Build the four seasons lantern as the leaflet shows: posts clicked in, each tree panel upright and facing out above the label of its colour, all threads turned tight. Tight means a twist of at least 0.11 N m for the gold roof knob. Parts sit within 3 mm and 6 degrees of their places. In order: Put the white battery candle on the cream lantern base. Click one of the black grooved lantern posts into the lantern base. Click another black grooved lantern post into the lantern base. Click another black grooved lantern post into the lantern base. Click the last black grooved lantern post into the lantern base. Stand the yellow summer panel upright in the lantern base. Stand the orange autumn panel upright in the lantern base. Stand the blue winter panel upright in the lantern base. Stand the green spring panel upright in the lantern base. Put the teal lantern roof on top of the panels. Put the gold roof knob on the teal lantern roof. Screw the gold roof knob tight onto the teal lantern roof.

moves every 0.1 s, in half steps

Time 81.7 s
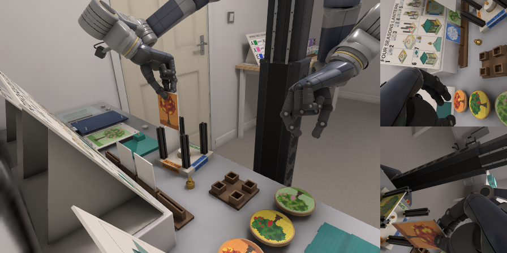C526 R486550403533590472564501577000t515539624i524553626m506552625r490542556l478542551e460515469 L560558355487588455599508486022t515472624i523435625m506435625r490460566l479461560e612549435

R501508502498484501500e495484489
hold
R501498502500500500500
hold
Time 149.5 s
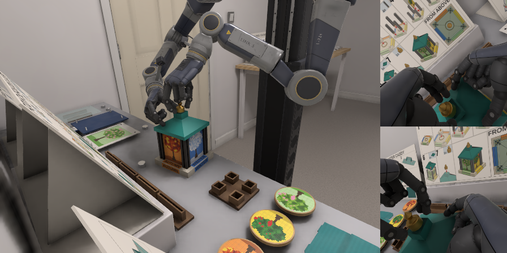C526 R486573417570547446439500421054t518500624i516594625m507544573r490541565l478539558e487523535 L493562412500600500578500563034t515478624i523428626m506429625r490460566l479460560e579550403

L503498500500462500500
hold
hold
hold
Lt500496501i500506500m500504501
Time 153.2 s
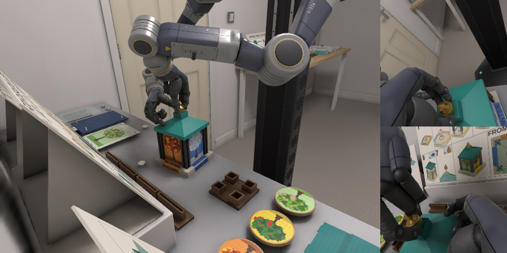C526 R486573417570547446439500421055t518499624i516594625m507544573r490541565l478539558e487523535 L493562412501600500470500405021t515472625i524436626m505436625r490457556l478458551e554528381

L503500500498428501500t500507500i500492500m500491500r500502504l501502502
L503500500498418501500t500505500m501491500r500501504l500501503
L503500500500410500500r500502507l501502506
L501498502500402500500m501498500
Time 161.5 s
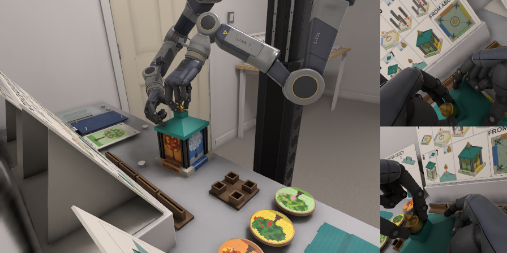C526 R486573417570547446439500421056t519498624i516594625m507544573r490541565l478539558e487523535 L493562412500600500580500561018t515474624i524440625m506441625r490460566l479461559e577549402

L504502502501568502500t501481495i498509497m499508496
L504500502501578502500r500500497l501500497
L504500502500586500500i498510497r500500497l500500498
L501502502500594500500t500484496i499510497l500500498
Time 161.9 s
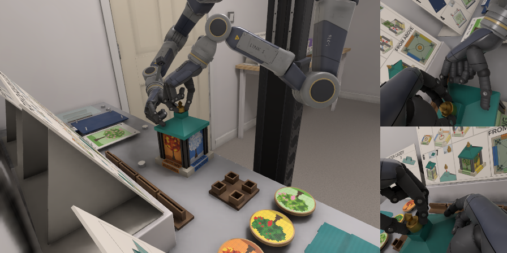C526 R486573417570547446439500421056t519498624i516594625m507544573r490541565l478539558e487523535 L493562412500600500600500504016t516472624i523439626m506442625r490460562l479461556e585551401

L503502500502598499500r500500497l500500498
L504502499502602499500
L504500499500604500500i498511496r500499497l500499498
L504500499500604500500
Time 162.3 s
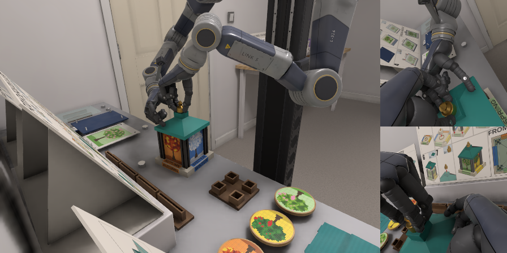C526 R486573417570547446439500421056t519498624i516594625m507544573r490541565l478539558e487523535 L493562413500600500574500433016t516472624i524438626m506442625r490460559l479460554e580547392

L504500499502600499500r500499498l500499498
L506500501500596497500i498512496m500505498r500499498l500499498
L508500501499592498500t500484495i499513496m500505498
Rt496505500i499498500 L511502502500586497500
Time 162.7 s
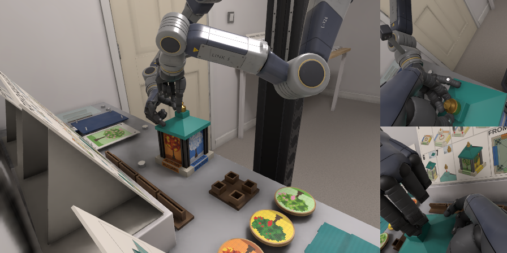C526 R486573417571546446439500421057t520497624i516594625m507544573r490541565l478539558e487523535 L492562413498600500514501401010t514467623i523435627m506448622r490459557l478459551e566538382

L514502499499576496500r499499499
L516504498498564497500
Rt493502500i498499500 L515504497498538497500t503494498r499498499
Lt502496499i500511497m500502500
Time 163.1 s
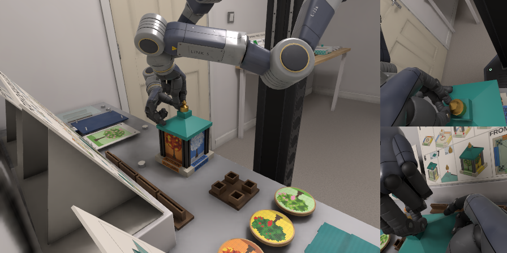C526 R487572417571546446439500420057t523498624i517596625m507544573r490541565l478539558e487523535 L492562414498600502477501403000t516458620i522442625m506448622r490457556l478459551e556530381

L512506489496504495500t501496499
Li500510497m500503499
Lt500499501i500509498m500502500r500499499l500499499
Lt499508503i501505499m500499501r500499498l500499498
Lr500501501l501500500
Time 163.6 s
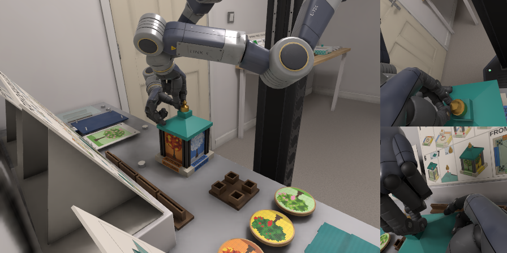C526 R487572417571546446439500420057t523498624i517596625m507544573r490541565l478539558e487523535 L492561414498600502476501403000t516457621i523443626m506449623r490456555l478458550e556529381

Lt500503501i500507498m500501500r500502503l501501503
L511508492t500496499i499511497m500505499
L508506494t501492498i499512496m500506498r500500501l500500501
L504506495i499512496r500499499l500500499
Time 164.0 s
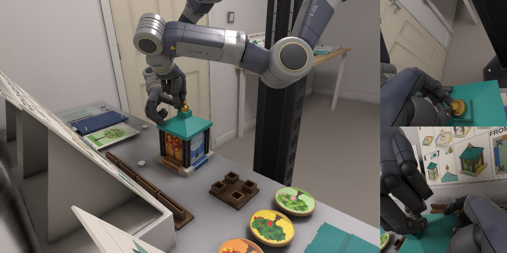C526 R487572417571546446439500420058t523497624i517596625m507544573r490541565l478539558e487523535 L492561414499600502476501403000t516457621i523443626m506451624r490458558l478459553e556529381

L502506496t500493498i499512496m499505498
L502504496t500494498i498512496r500499499
L499502496t500494498i498512496r500500499l500500499
L498500497i498512496m500505498r500500499
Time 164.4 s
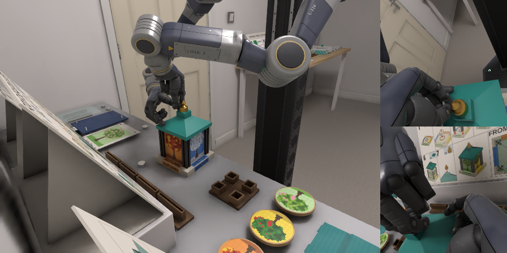C526 R486572417570546446439500421058t521497624i516596625m507544573r490541565l478539558e487523535 L491562415499600501476501403000t517454621i523445626m505452623r490457557l478459552e554529381

L499498498t500494498
L499498498i498511496
Lt500493497i497511496m500504498
Lt499499500i498507498m500501500r500499498l500499499
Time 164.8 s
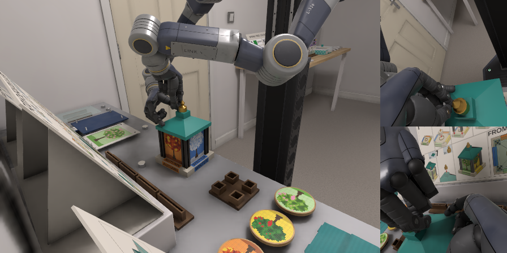C526 R486573418570547446439500421058t520497624i515596625m507544573r490541565l478539558e487523535 L490562415500600501476501403000t517455621i524447626m506453623r490457556l478459551e553528382

R504498499500500500500 L504498499500500500500t498505502i499504499m501498501r500499499
R504498499 Lr500500502l501500501
Lt499503501m500499500r500501504l501501503
Rt497505501i500496501 Lr500502504l501502503
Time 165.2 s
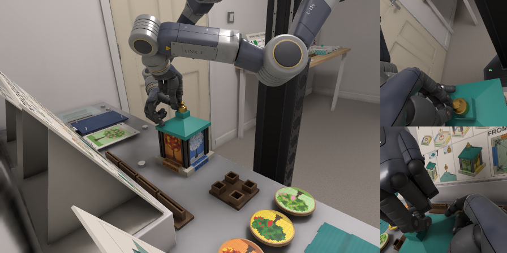C526 R486572418571546446439501421058t518497624i515595625m507544573r490541565l478539558e487523535 L490562415499600502476501403000t517458623i524448626m506452624r490457557l478458552e553528382

Ll501501503
L503500498
R502502499i500497500 Lt498505501i500499500m501494501r500500502
R500500500e493496497 L502498499t498514502i501488501m501483502r500501504l500501503
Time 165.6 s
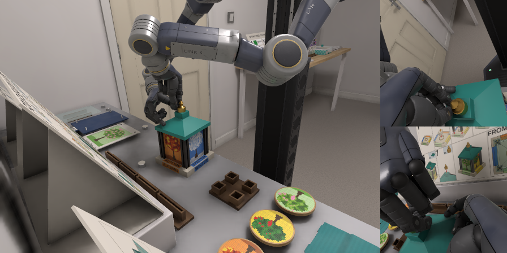C526 R486572418571546446439501421055t518498624i515593626m507544573r490541565l478539558e487523535 L490562415499600501476501403000t516459623i524448626m506451624r490459560l479460554e553528382

R501498502e490490500 Lt499521502i501480500m500479502r500501505l500501504
R501498502e490492500 Lt500518500i500480499m500482500r500501505l500501504
R501494502 Lt500511500m500488500r500500502
R501492502 Lr500500502
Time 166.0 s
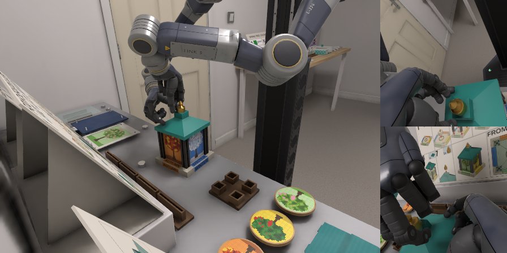C526 R486572418570547446439501421053t516500625i515592625m507544573r490541565l478539558e485521536 L490562415500600501476501403036t515479624i524427625m506429625r490460565l478461559e553528382

R503490500 Lm500497500r500500501
R504490499t499498500i500503500m500500501r500500502l500500501
hold
R503496500t500498500i500502500
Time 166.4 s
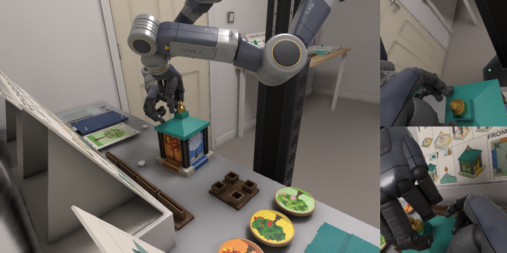C526 R486570418570546446439500421054t515499625i515594625m507544574r490540566l478539559e484520536 L489562415500600501476501403040t515481625i524425625m506426625r490460566l478461559e553528382

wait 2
Rl501500500
hold
Lt500497500i500503500m500503500
R504500499501502502500 L504500499500494500500t500494499i500502500m500502500
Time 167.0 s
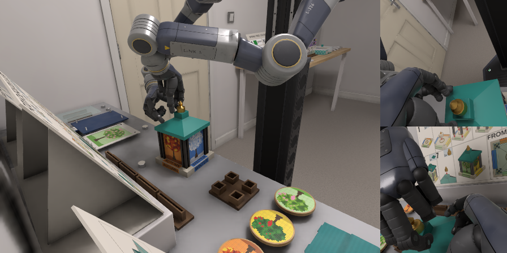C526 R486570418570546446439500421055t515499625i515594625m507544574r490541566l479539559e484519536 L489562415500600501476501403039t515481625i524426625m506426625r490460566l478461559e553528382

R504502499500504503500e500498503 L505500496497484500500t500497500i500502500m500502500
R506504501500506503500e501498502 L509500491497472500500t500494499i500502500m500502499
R506508501e502500499 L512498489500460500500t500501500i500501500m500501500
R506512501e502506496 L515500489500448500500
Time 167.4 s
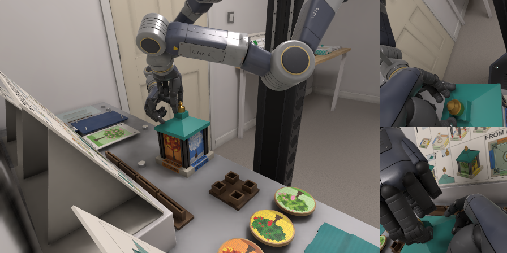C526 R486571418568547444437500423055t515499625i515594625m507544574r490541566l479539559e484519537 L490562414500600500496500400031t515475624i524429625m506429625r490460566l478461559e558532381

R506512498 L516500491500442500500
R504508499 L515500494500440500500
Rt497501500 L515498497500438500500
L512500499500444500500
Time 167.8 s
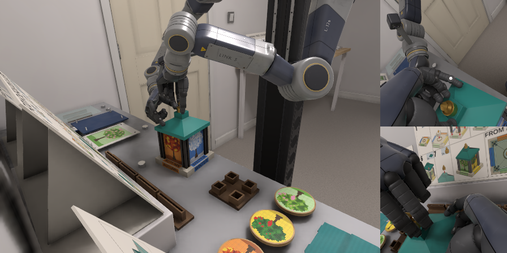C526 R486573418568547444437500423056t518498625i516595625m507544574r490541566l479539559e485520536 L493562412501600500542500409034t515478624i524429625m506429625r490460566l478461559e570541385

Rt496502499i499499500 L507500500500452500500
Rt495502499 L504498499500466500500
L503498500500480500500
Rt494502500 L503500500500490500500
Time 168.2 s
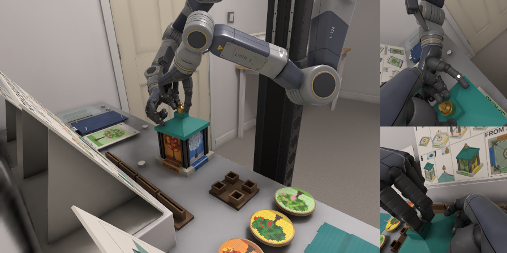C526 R487573418568547444437500423056t517498624i516595625m507544574r490541566l479539559e485520536 L494562412501600500565500424034t515478624i524429625m506429625r490460566l478461559e576545388

Rt494503500 L503500500
Rt493503500i498498500
hold
Lt500498500i500503500m500503500
R502504499t493503501 L501500502498500501500t500496500i500505500m500505500
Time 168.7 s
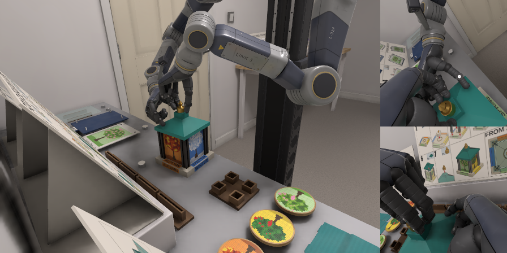C526 R487573418568547444437500423056t516498624i515595625m507544574r490541566l479539559e485520536 L494562412501600500566500425032t515477624i524430625m506430625r490460566l478461559e576545389

Rt493504501i499497501 L501502502m500505500
Lt500496500i500505500m500505500
Rt492505500 L501500502t500496500i500505500m500505500
Li500505500m500505500
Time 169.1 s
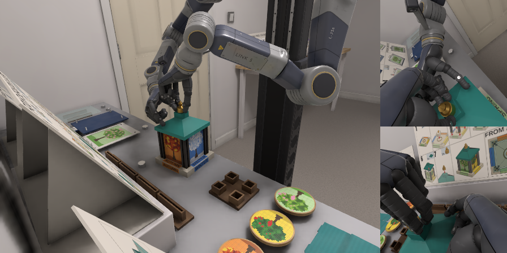C526 R487573418568547444437500423056t516498625i515595626m507544574r490541566l479539559e485520536 L494562413500600500566500425022t515473624i524436626m506436626r490460566l478461559e576545389

Lt500501500i500501500m500501500
L504500499500504500500t500494498i499503499m500503498r500500499
Rt492505499 L503500498500512500500t501484495i499506497m499507496r500500497l501500498
L502498499500520500500t502474491i498511496m499512494
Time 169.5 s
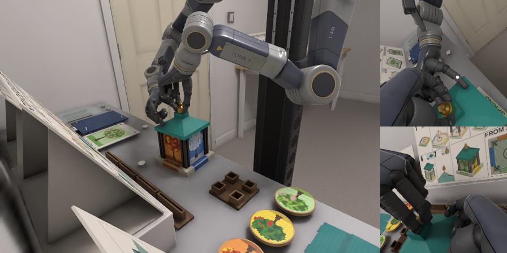C526 R487573418568547444437500423056t516498624i515595626m507544574r490541566l479539559e485520536 L494562413500600500561499421018t515471623i524438625m506438624r490460564l479461558e576545388

L503498500501526502500t502474491i498512496m499512495r500500497l501499497
Rt492506500 L500498500501532502500i498512496r500500497
Ri500497500 L500498500500534500500m500512495r500500497l500500498
L501496502500534500500r500500497l500500498
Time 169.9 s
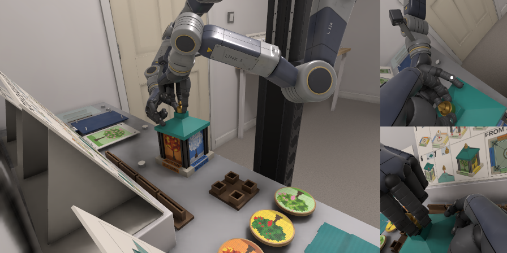C526 R487573418568547444437500423056t516498624i515594626m507544574r490541566l479539559e485520536 L494562412500600500540500409016t518470624i523438625m505439624r490460561l479460555e572542385

Rt491507500 L503496500500534500500t498475491m501510496r500500497l500500498
L503498500500532500500
Ri499497500 L504498502500528500500r500499497l500499498
L504498502500524500500
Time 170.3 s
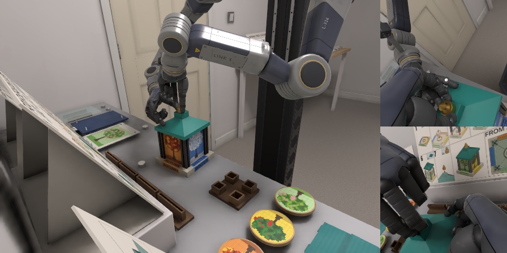C526 R487573418568547444437500423056t515498624i515594625m507544574r490541566l479539559e484520536 L494562412499600500519500402016t519470624i524438625m506439625r490459558l479459553e567538383

Rt491508501 L504498502500518500500t496475490l500499498
L506498501500514500500
Rt491509500 L506498501500510500500r499499499l500499499
Rt491509500 L506498501499506498500
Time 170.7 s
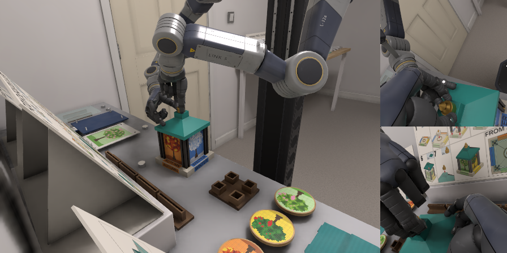C526 R487573418569547444437500423056t516498624i515594625m507544574r490541566l479539559e484520536 L493562412499600500510500401016t519469624i524438625m506440625r490459556l478458551e564536382

Lt494476490r499498499
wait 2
Rt490509500 Lt497486496i499507498m500505498
Lt501499500i500501500m500501500r500501500
Lt501501500i500499500m500499500
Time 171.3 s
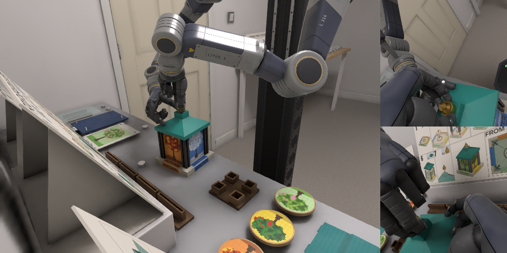C526 R487573418569547444437500423056t515499624i515594625m507544574r490541566l479539559e484520536 L494562413499600500509500400017t517471624i524438625m506440625r490457556l478458551e564536382

Rt490510500 Lt501502500i500497500m500497500
Lt501502500i500496500m500496500
L502500499500500500500t501502500i500496500m500496500
Ri500496501 L502500499t501502500i500498500
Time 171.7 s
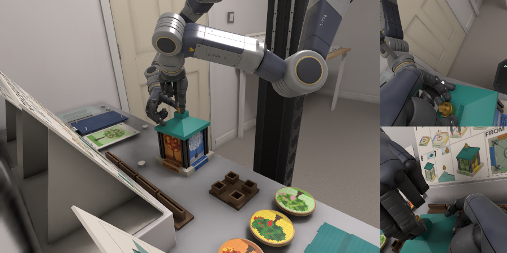C526 R487572418569547444437501423055t515499625i515595625m507544574r490541566l479539559e484520536 L494562413500600500509500400024t519474624i524434625m506435625r490458556l478458551e564536382

Rt491509499 Lt499501500i500499500m500497500r500501502l500501501
Lt498501500i500499500m500497500r500501504l501502505
Lt497501500l500501503
Li500499500r500501506l501502504
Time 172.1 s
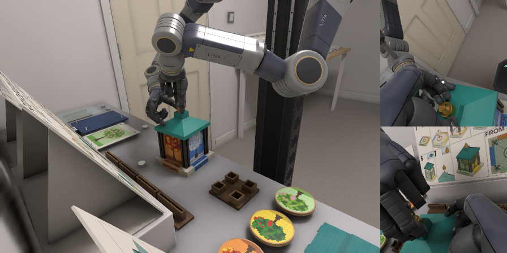C526 R487573418569547444437501423055t515499624i515595625m507544574r490541566l479539559e484520536 L494562413500600500509500400028t517475624i524432625m506432625r490459560l478460554e564536382

Rt491509500 Lt498500500l501502503
Ri499495501 Lr500500504
L502498499500492500500t499502500i500497500m501497500r500500502l500500502
L502498499500474500500r500500502
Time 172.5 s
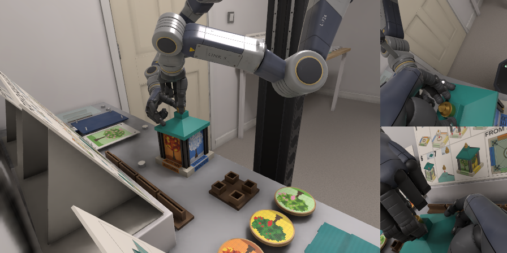C526 R487573418568547444437500423055t515499624i515595626m507544574r490541566l479539559e484520536 L494562413500600500511500401029t515475624i524431625m506431625r490460564l479462558e564536382

L503498500500454500500r500500502l500500501
L503500500500438500500l500500502
L502500499501432502500t500501500
L502498499501438502500
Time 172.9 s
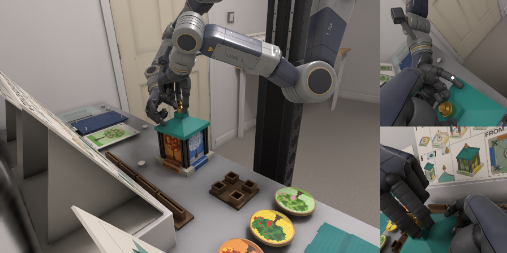C526 R487573418568547444437500423055t515499624i515595626m507544574r490541566l479539559e484520536 L494562413500600500552500415033t515477624i524429625m507429625r490460566l478461560e573543387

L502498499500456500500
L500500500500478500500
Rt491509501i500495500
hold
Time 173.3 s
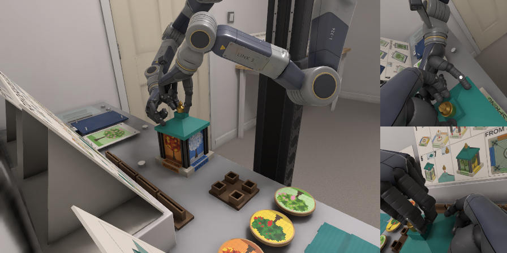C526 R487573418568547444437500423055t515499624i515594626m507544574r490541566l479539559e484520536 L494562413500600500569500428034t515478624i524429625m507429625r490460566l478461560e577546390

hold
L506498501t500495500i500504500m500504500
hold
Ri499496500 L504500499m500504500
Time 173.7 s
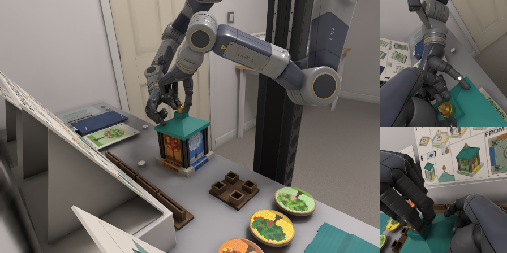C526 R487572418569547444437501423054t515499625i515594625m507544574r490541566l479539559e484520536 L494562413500600500569500427028t515474624i524432625m507431625r490460566l478461560e577546390

Rt491510499 Lt500496500i500504500m500505500
L502500499t500496500i500504500
L502500499500502500500m500505500
R500506500500502503500i499496501 L502500499500506500500t500501500i500504500m499500500
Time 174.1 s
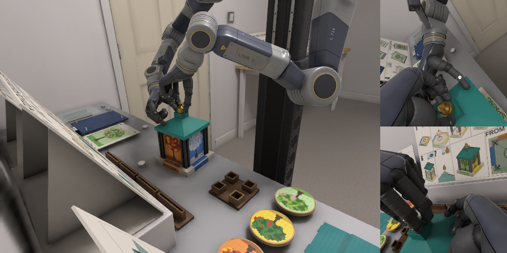C526 R487573418569547444437500422054t515500624i515594625m507544574r490541566l479539559e484520536 L494562413500600500568500427020t515471624i524436625m507435625r490460566l478461560e577546390

L503500500500512500500i500504500
Rt491509500 L503500500498522501500i500504500m500499500
L502498499500530500500t500490498i499503499m500505499r500500499l501499499
L502498499500536500500t501483495i498505498m500509497r500500497l501500497
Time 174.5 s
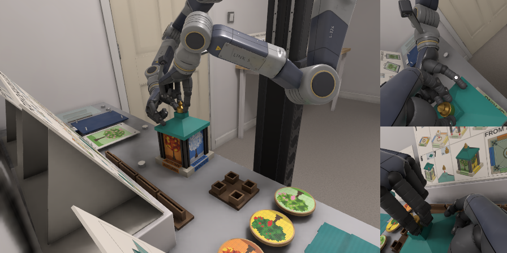C526 R487572418568547444436500423054t515500624i515594625m507544574r490541566l479539559e485520536 L494562413500600500556500417020t515472624i524438625m506435625r490460566l478461560e575544387

L502498499500540500500t501486496i499504498m500507497l501499497
L502498499500538500500t500485495i499507497m500507497r500500497
L503498500500536500500t499483495i499509497m500508497r500500497l501500497e474476477
L503498500500534500500t498482494l501500498
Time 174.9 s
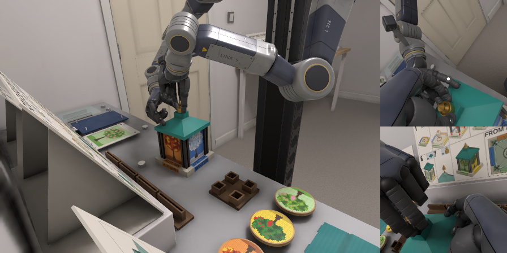C526 R487572418568547444436500423054t515499624i515594625m507544574r490541566l479539559e485520536 L494562412500600499530499404016t518469624i524438625m506438625r490460562l479460556e569539383

L503498500500530500500t498480493i498510497m500509496r500500497l500500498
L504498502500526500500t497477491i498511496m500511495r500500497l500500498
L503498500500520500500t496475490i498512496m500512495l500500498
L502498499500514500500r500499497l500499498
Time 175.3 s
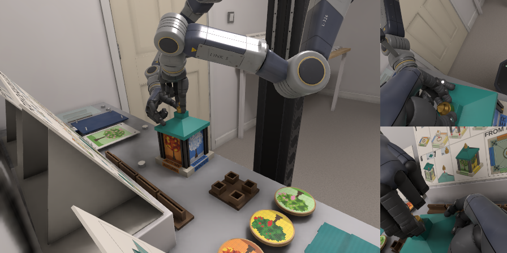C526 R487572418568547444436500423054t515499624i515594625m507544574r490541566l479539559e485520536 L494562412500600499511499401015t519468624i523440624m506438625r490460559l479460554e565536381

L500496500500510500500t495475490l500499498
Ri499497500
L503498500500502500500
Lt494476490i499510496r500499499l500499499
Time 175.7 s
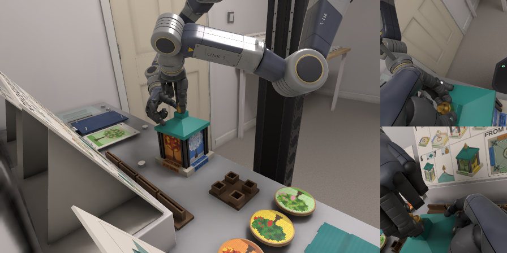C526 R487572418568547444436500423054t515499624i515594625m507544574r490541566l479539559e485520536 L494562412500600499506499400014t519468624i524440624m506438625r490459557l478459551e564535381

Rt492509500
L500496500
Lt493476490i498508497r499498499
Ri499496501 Lt496482494i498506498m499509496r500499500
Lt498494498i500502499m500503499
Lt500501500i501500500m500499500r500501500
Rt493508500 Lt500502500i501498500m501498500r500501500
Lt499503500i500497500m500497500
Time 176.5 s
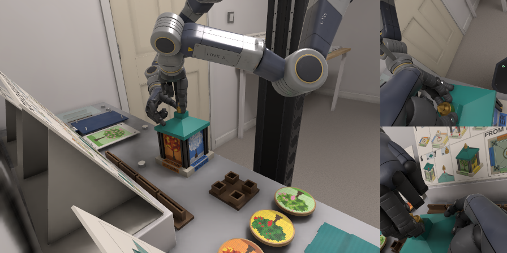C526 R487572418568547444436500423054t515499624i515594626m507544574r490541566l479539559e485520536 L494562413500600499506499400018t520470624i525439625m506436625r490458556l478458551e563535381

Lt499503500i500496500m500496500
Lt499503500
Li500498500
Lt499501500i500498500r500501502l500501501
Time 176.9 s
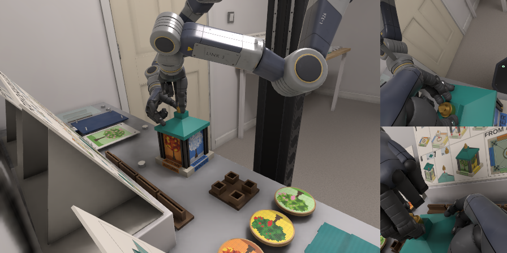C526 R487572418568547444436500423054t515500624i515594626m507544574r490541566l479539559e485520536 L494562413500600499506499400025t520474624i525435624m506432625r490458556l478458551e563535381

Lt497501500i499498500r500499504l501503503
Lt497501500i499497501m500499500r500501505l501502505
Rt494508501 Lt497501500
Lr500502504l500500502
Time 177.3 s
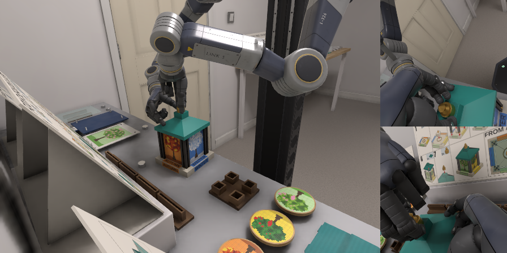C526 R487572418568547444436500423054t515499625i515594626m507544574r490541566l479539559e485520536 L494562413500600499506499400028t516475624i524432625m506431625r490460561l479461556e563535381

L503500500500498500500t498503500i500497500m500497500l500500502
R502506499i499497500 L503500500500480500500
L502498499501460502500r500500502l500500502
L503500498501438502500l500500502
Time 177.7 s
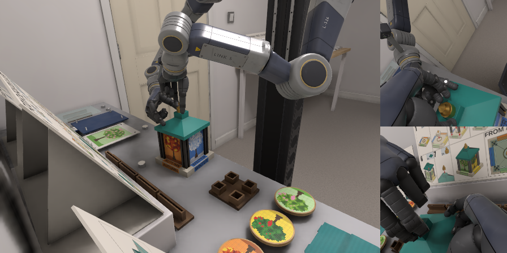C526 R487572418568547444436500423054t515499625i515594625m507544574r490541566l479539559e485520536 L494562413500600500527500404033t515477624i524429625m506428625r490461564l478461558e567538382

L503500498500424500500
Rt494507500 L503498500500428500500r500499501l501500502
L501498502500442500500
L500500500500466500500
